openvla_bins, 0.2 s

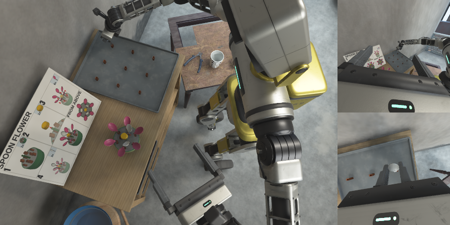R -309 -375 1189, -43 13 90, 31 -91 28, 27. L 16 109 527, -53 -75 40, 84 -42 33, 110. Base. Camera 1113, 0 -30 -96

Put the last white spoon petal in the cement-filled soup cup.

128 125 120 128 128 128 0 128 128 128 128 128 128 255 128 128 128
